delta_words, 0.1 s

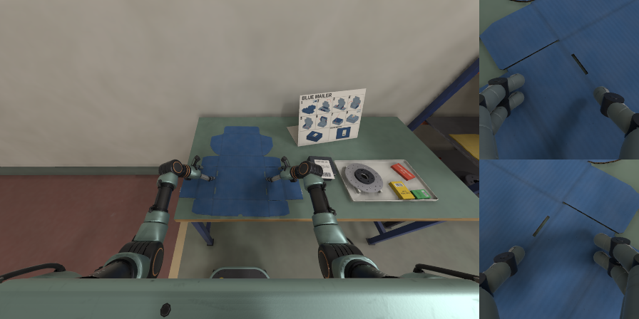R 188 716 467, -40 80 45, 80 7 60, 80, tips 0 -49 145, 12 48 147, -12 49 147. L -179 716 471, 41 80 44, 79 -7 -61, 80, tips 0 49 145, 12 -47 147, -12 -50 147. Base. Head 0 52. Camera 1545, 0 78 62, 100 0 0

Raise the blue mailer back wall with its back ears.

R right 2 down 10 near 43 tipnear 2 tipleft 1 open 2t500500501i500500500m500503501 L down 10 near 44 tipnear 2 tipright 1 open 2t500500500i500500500m500499500 B500500500 E499500
